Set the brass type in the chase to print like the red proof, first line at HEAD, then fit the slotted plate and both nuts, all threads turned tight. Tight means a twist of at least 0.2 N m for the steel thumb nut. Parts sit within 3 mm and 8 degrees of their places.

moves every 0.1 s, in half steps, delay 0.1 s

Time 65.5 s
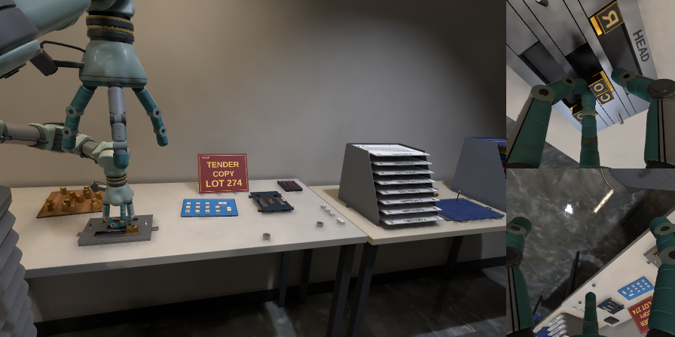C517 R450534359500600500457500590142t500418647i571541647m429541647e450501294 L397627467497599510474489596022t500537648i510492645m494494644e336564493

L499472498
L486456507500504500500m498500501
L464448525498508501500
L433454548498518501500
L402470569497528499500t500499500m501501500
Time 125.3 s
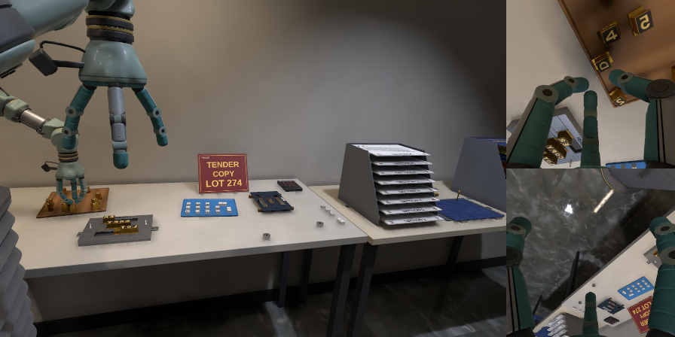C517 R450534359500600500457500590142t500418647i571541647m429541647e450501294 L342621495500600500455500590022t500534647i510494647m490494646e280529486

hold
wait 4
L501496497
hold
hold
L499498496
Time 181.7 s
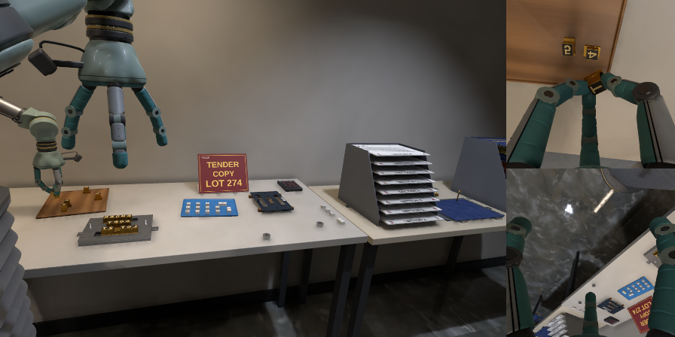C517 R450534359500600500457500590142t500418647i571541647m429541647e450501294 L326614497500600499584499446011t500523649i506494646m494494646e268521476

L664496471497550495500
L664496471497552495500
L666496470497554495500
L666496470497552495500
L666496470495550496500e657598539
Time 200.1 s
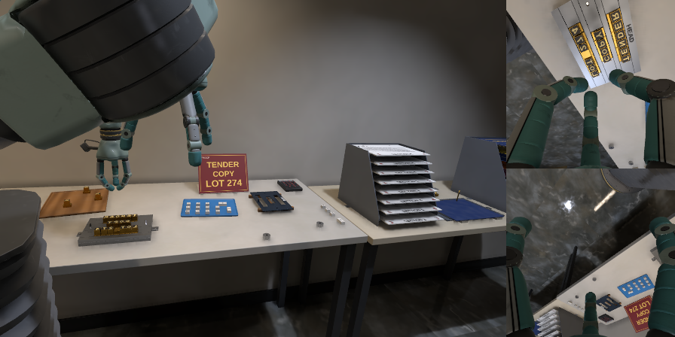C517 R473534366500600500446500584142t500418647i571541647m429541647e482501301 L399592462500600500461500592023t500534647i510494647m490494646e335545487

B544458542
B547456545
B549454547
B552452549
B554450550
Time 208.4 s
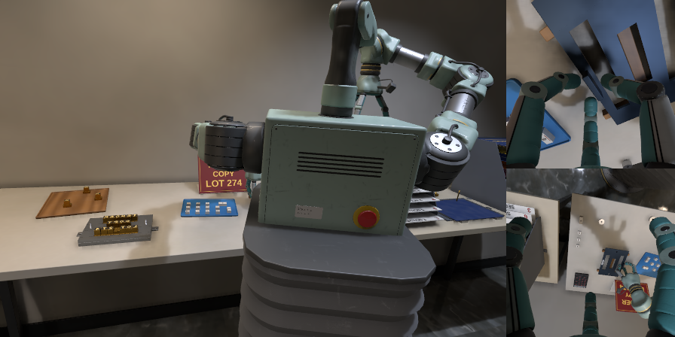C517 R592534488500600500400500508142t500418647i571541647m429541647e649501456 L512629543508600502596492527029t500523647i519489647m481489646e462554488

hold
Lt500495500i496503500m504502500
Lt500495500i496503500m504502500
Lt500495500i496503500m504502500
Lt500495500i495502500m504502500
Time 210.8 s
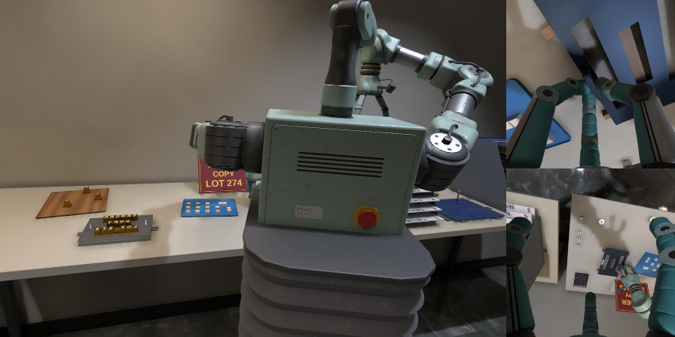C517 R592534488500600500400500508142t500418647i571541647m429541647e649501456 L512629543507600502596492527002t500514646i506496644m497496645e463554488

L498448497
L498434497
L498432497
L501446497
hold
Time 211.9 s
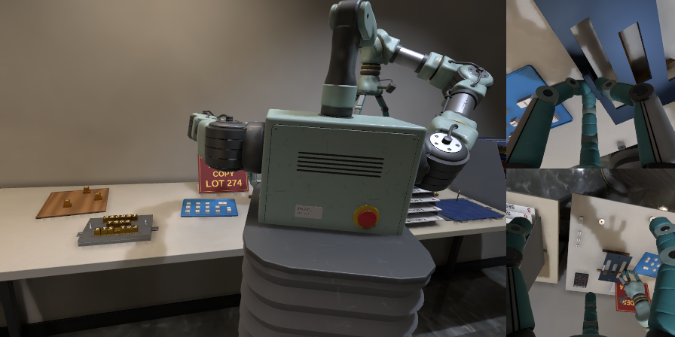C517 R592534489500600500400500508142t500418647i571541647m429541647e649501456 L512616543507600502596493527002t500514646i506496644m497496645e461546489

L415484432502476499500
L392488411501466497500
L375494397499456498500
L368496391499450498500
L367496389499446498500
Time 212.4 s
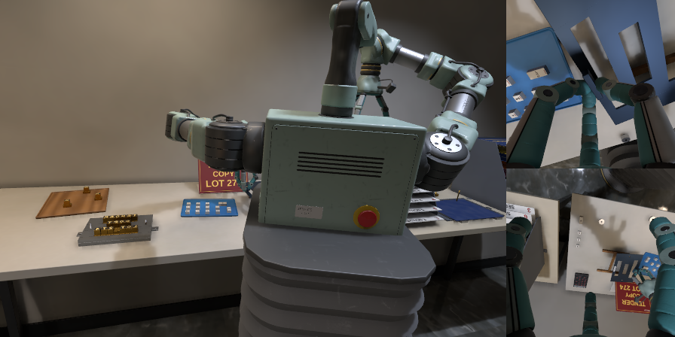C517 R592534488500600500400500508142t500418647i571541647m429541647e649501456 L496614531507600504590492542002t500514646i506496644m497496645e441545480

L370496390500444500500
L370496390500442500500
L370496390500440500500
L370496390500436500500
L370496390499436498500
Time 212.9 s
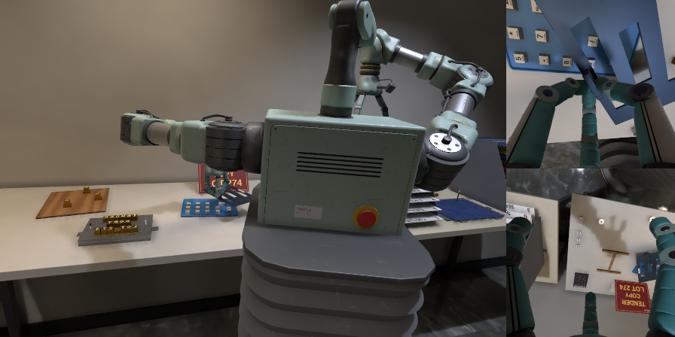C517 R592534488500600500400500508142t500418647i571541647m429541647e649501456 L470614509505600506568492573002t500514646i506496644m497496645e416546457

L370496390499436498500
L370496390500436500500
L371494392500438500500
L371494392500438500500
L371494392500440500500
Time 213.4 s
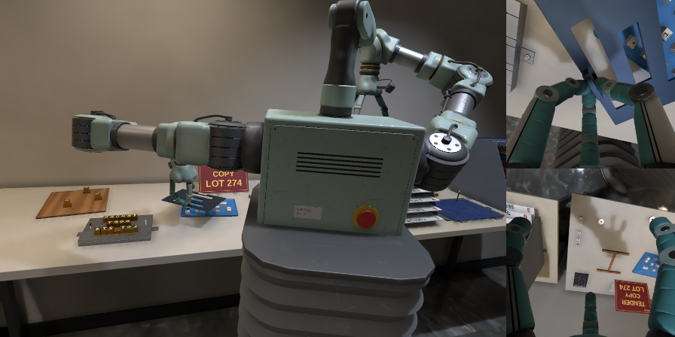C517 R592534488500600500400500508142t500418647i571541647m429541647e649501456 L440614486503600508525492596002t500514646i506496644m497496645e399543420

L373496390500442500500
L371496392500446500500
L373496390500448500500e504484362
L378502399499454503500
L392510409501462502500
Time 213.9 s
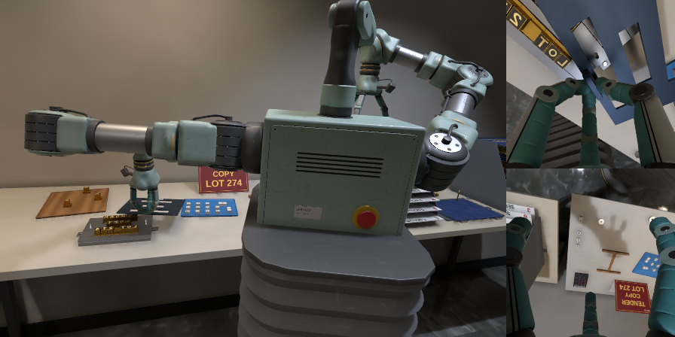C517 R592534488500600500400500508142t500418647i571541647m429541647e649501456 L417615467500600508490492599002t500514646i506496644m497496645e397539396

L417522428501472502500
L440530447501482502500
L467524469
hold
hold
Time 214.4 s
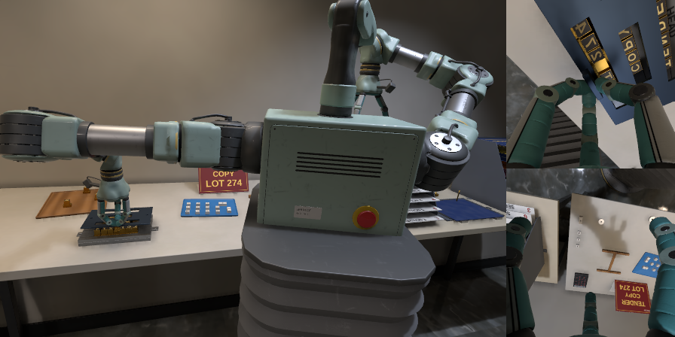C517 R592534488500600500400500508142t500418647i571541647m429541647e649501456 L400619453498600508471492595002t500514646i506496644m497496645e399538382

hold
hold
hold
hold
L503496498
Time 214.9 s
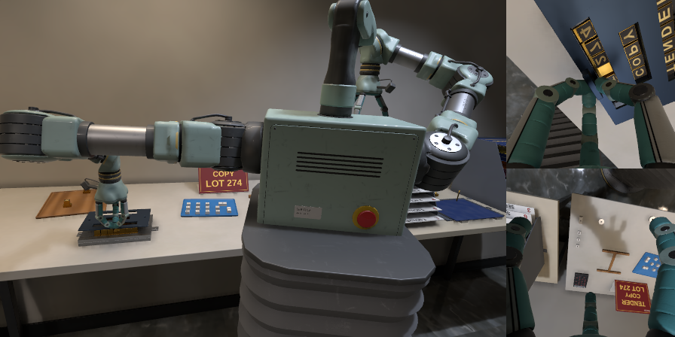C517 R592534488500600500400500508142t500418647i571541647m429541647e649501456 L399620453498600507471492595002t500514646i506496644m497496645e400538381

L504496499
hold
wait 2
L502502499503498501500
L502508499506498501500
L502514499
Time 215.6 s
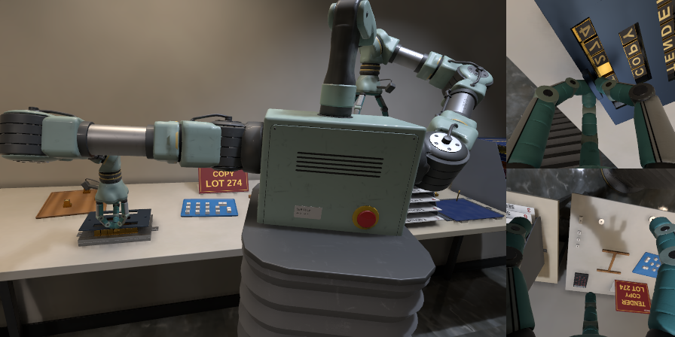C517 R592534488500600500400500508142t500418647i571541647m429541647e649501456 L400620453498600507471492595002t500514646i506496644m497496645e400538381

L502516499
L502514499502500499500
L502512499499500498500
L502510499
L502508499497500499500
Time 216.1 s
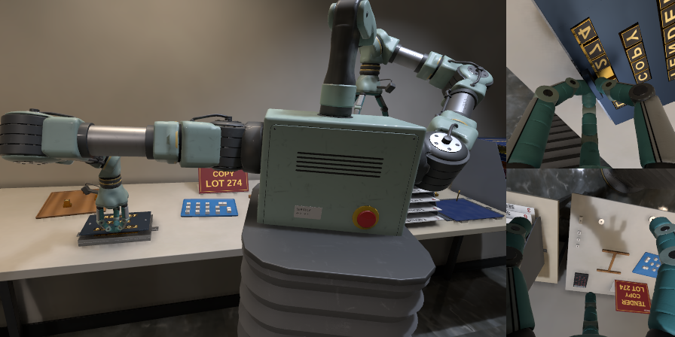C517 R592534488500600500400500508142t500418647i571541647m429541647e649501456 L400624453498600509470491595002t500514646i506496644m497496645e399539382

hold
L502502496
hold
hold
L502496499
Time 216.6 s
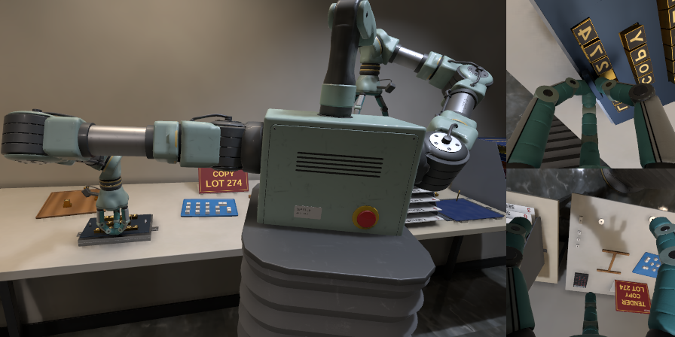C517 R592534488500600500400500508142t500418647i571541647m429541647e649501456 L400626453499600507470493595002t500514646i506496644m497496645e399539384

hold
hold
hold
L502496499500500500500t500486493i484510489m517511487
Lt500499500i499500500m501500500
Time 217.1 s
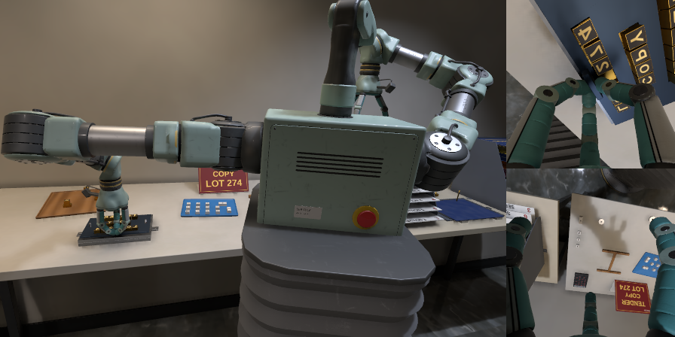C517 R592534488500600500400500508142t500418647i571541647m429541647e649501456 L400626453499600507470493595002t500514646i506496644m497496645e399539384

Lt500501500i501499500m499499500
Lt500503500i502499500m498499500
Lt500504499i503499499m497499499
Lt500505500i505498500m492497500
Lt500505500i506497501m488495500
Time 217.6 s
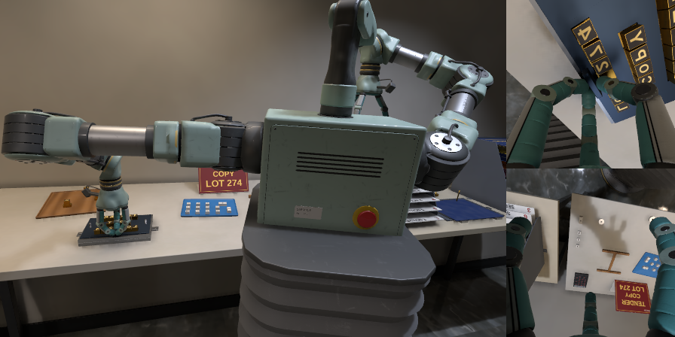C517 R592534488500600500400500508142t500418647i571541647m429541647e649501456 L400626453499600507470493595010t500518646i510494644m493493646e399539384

Lt500501501i506497502m490496501
L502492496m494498501
L502486496i503499501
L502482496m500501500
hold
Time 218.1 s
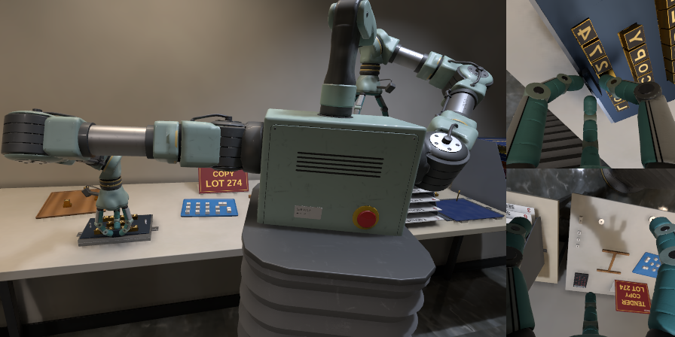C517 R592534488500600500400500508142t500418647i571541647m429541647e649501456 L400625453499600507470493595023t500520647i516491646m483489647e399539383

hold
hold
hold
R512498492500502500500 L521482505500498500500t500504500i504497500m496498500
R523498487500504500500 L546470510500494500500t500512500i511493500m489494500e498504511
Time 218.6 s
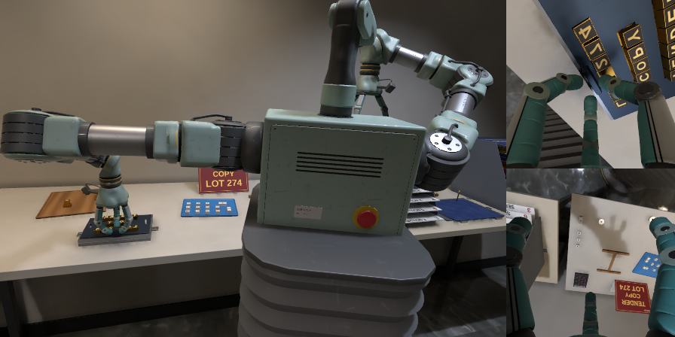C517 R592534488500600500400500508142t500418647i571541647m429541647e649501456 L400624453499600507470493595024t500520647i517490646m483490646e399539383

R531498481500506500500 L589468522500488500500t500512500e495510528
R535498481500508500500 L625478531500480500500e491514554
R539498479500508500500 L651490538498476501500e487516584
R543498478500510500500 L661496541497472499500e490518610
R548500475500512500500 L663498542497470499500
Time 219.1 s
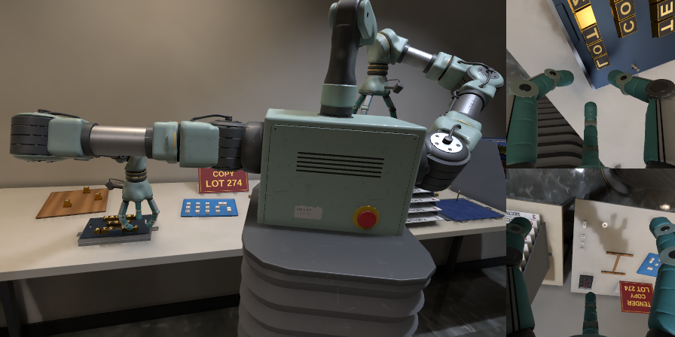C517 R598534485500600500401500513142t500418647i571541647m429541647e653501453 L420620458498600506460493591048t500532647i528484646m472484646e398540389

R552500470500514500500 L662496540499468498500
R555498467500516500500 L664496539499466498500
R557498466500516500500 L664496539499464498500
R558498468500518500500 L665498541499462498500
R558498468500518500500 L665498541499462498500e566520697
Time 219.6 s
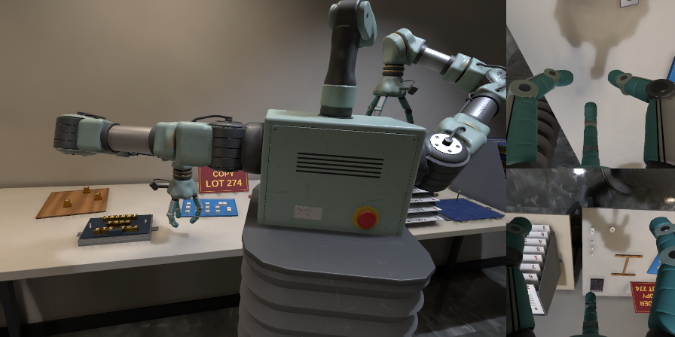C517 R608534480500600500403500523142t500418647i571541647m429541647e661503446 L452620467497600504441495580049t500533647i528484646m472484646e399544419

R558498468500520500500 L665498541499460498500
R558498468500520500500 L663496542499460498500
R557498466500518500500 L662498540499460498500
R557498466500518500500 L664498539498460497500
R555496467500518500500e531502445 L664498539499460496500
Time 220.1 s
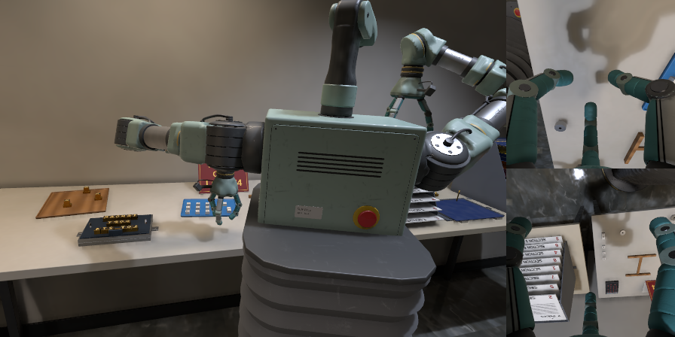C517 R620534474500600500407500536142t500418647i571541647m429541647e670505434 L487620476496600502420496560049t500533647i528484646m472484646e421551463

R555498467500518500500e528500445 L664498539499460496500
R552498467500518500500 L662496540501462497500
R552498467500518500500 L662498540499462498500
R549498469500516500500 L662498540499464498500
R547496473500514500500e516500456 L662498540499464496500
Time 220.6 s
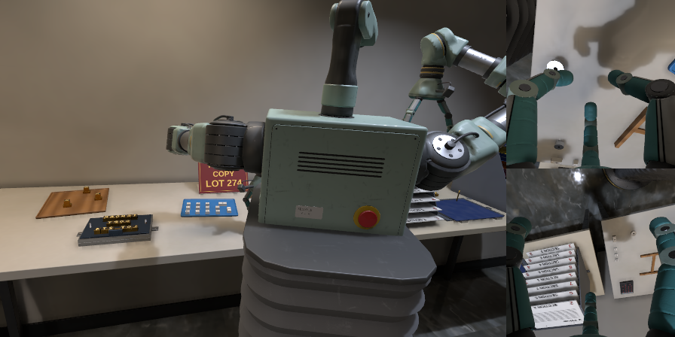C517 R631534468499600500412500548142t500418647i571541647m429541647e676506423 L520620485497600501407497536049t500533647i528484646m472484646e452558484

R541496475500512500500e514500457 L662498540499466496500
R539496476502512499500 L661496541501468497500
R535496476502510499500 L659498539501468497500
R531498479499510498500 L657498539501470497500
R527498482499508498500 L647504536501474497500
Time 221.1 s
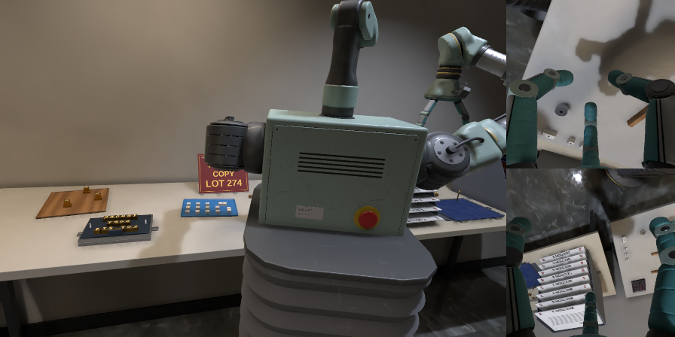C517 R639534464500600500416499554142t500418647i571541647m429541647e679507415 L550620492498600500401499516049t500533647i528484646m472484646e477561490

R523498484 L631514532501478497500
R520496487500504500500 L602526525502484499500
R517496486500504500500 L570532518503490498500
L540526509
hold
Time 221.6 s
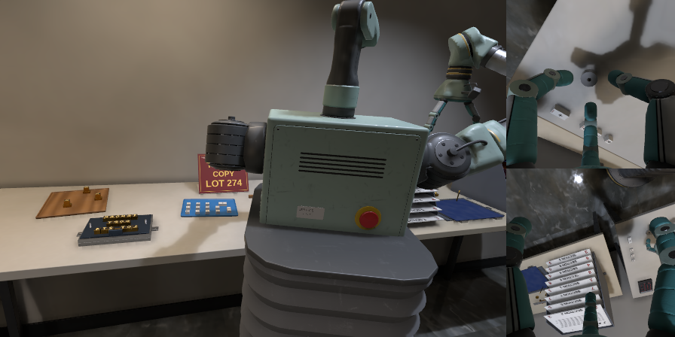C517 R645534461500600500418500557142t500418647i571541647m429541647e680508410 L573625498499600500400499503049t500533647i528484646m472484646e503564489

hold
L497500499
hold
hold
hold
R498496497
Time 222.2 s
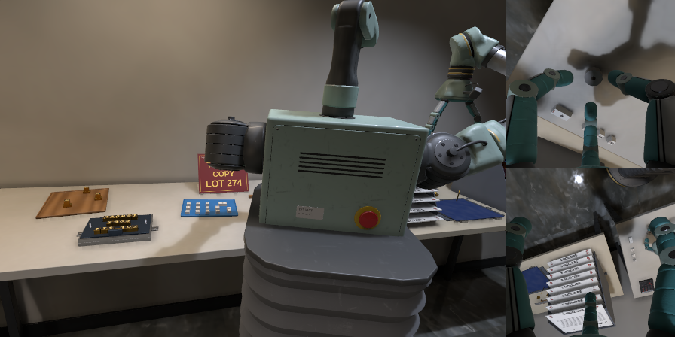C517 R645534461500600500418500558142t500418647i571541647m429541647e680508410 L574626499500600500400500503049t500533647i528484646m472484646e504565489

R497494495 L496498498
R496494493 L493498497
hold
hold
hold
hold
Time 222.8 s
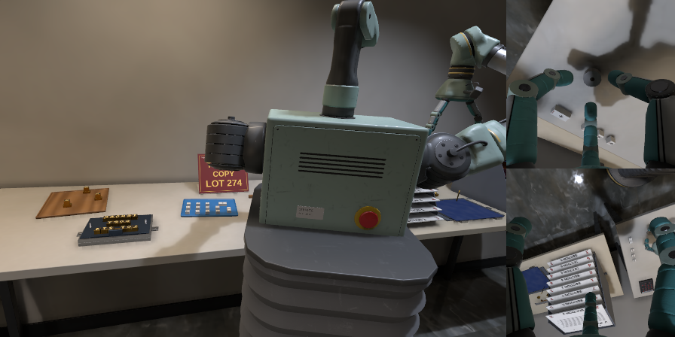C517 R645534460500600500418500558142t500418647i571541647m429541647e680508410 L573626499500600500400500503049t500533647i528484646m472484646e503565489

L496510498t500495500i496502500m504502500
L494524499
L493534500t500495500i496502500m504502500
L494536499t500497499i497502499m504502499
L496528498499500498500t500490497i489507496m512507496
L498518497t500497499i497502499m503502499
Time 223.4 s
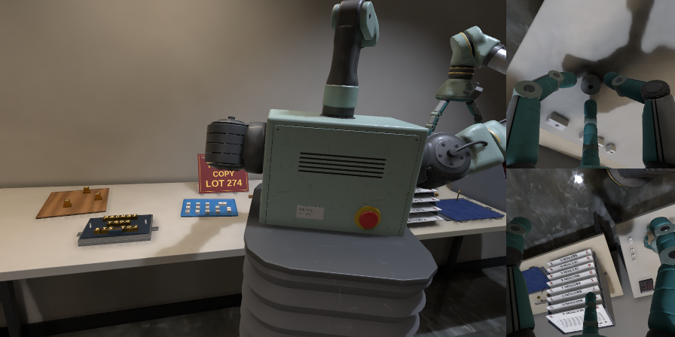C517 R645534460500600500418500558142t500418647i571541647m429541647e680508410 L573632499500600500400500503033t500525646i521487645m479488645e503569488

L498508497t500493498i492505497m508505497
L499502498t500505502i505497502m494497502
hold
Lt500506502i506496503m493496503
Li503499501m497498501
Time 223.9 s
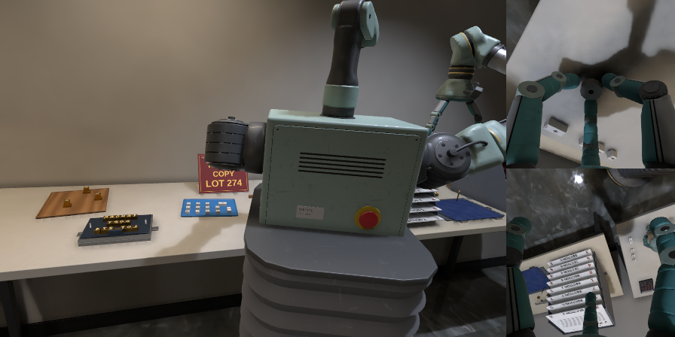C517 R645534460500600500418500558142t500418647i571541647m429541647e680508410 L573633499500600500400500503034t500525646i521487646m478488646e503570487

hold
Lt500495500i496503500m504502500
Li496502500
Lt500495500i496502500
Lt500495500i496502500m504502500
Lt500495500i496502500m504502500
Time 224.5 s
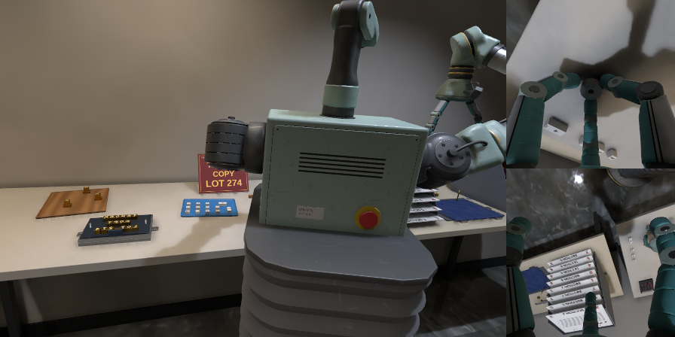C517 R645534460500600500418500558142t500418647i571541647m429541647e680508410 L573633499500600500400500503029t500522647i520489646m480489646e503570487

Lt500495500i496502500m504502500
Lt500499500i499500500m501500500
Lt500496498i495503497m505503497
Lt500493496i490506495m510506495
Lt500490495i487508493m512508493
Li488507494m512507494
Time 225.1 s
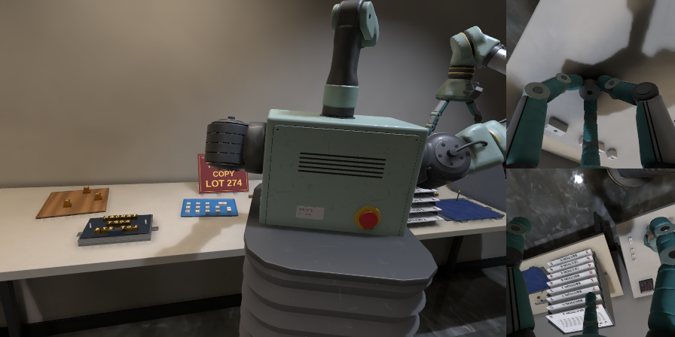C517 R645534460500600500418500558142t500418647i571541647m429541647e680508410 L573633499500600500400500503021t500518646i517491646m483490646e503570487

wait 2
L496482498
L496464498
L497434499
L499418498
L499430498
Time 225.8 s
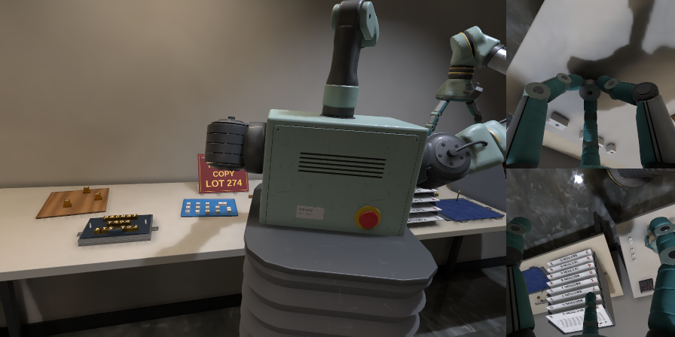C517 R645534460500600500418500558142t500418647i571541647m429541647e680508410 L573628499500600500400500503021t500517646i516491646m484490646e503565489

hold
hold
hold
hold
L479476495
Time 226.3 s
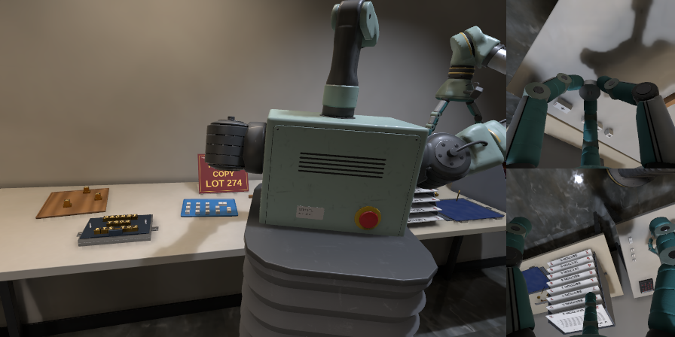C517 R645534460500600500418500558142t500418647i571541647m429541647e680508410 L573621499500600500400500503021t500517646i516491646m484490646e503562490

L456460491
L411460486
L370474479
L340490473
L328494471
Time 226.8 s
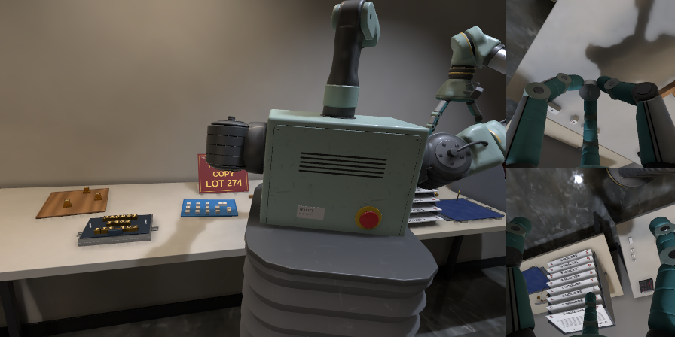C517 R645534460500600500418500558142t500418647i571541647m429541647e680508410 L559616497500600500400500503021t500517646i516491646m484490646e491559491

L327498470498496501500
L327498470498490501500
L327498470498476501500
L327498470498462501500
L326498471499448503500i488505494
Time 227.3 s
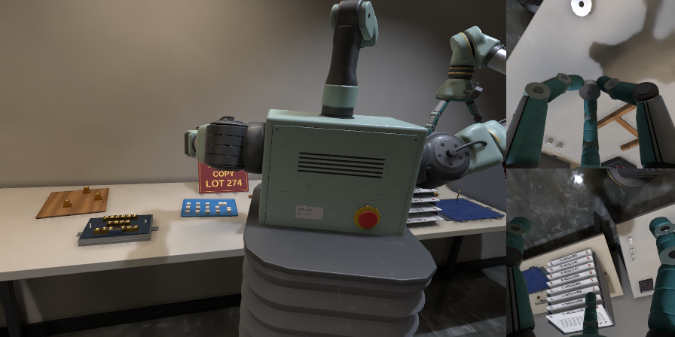C517 R645534460500600500418500558142t500418647i571541647m429541647e680508410 L521616491501600500400501493021t500517646i516491646m484490646e451560483

L326498471499440503500
L326498471501432502500
L327498470500428500500e358486376
L327498470500424500500e369476367
L328496471500422500500
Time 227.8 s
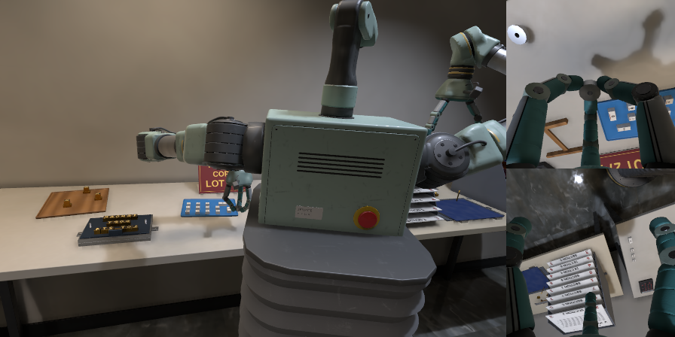C517 R644534460500600500418500558142t500418647i571541647m429541647e680508410 L490616486500600500411500454021t500517646i516490646m483491646e426559466

L328496471498422501500
L331496472499422503500
L347496473499432503500
L368498476501442502500
L386498481501450502500
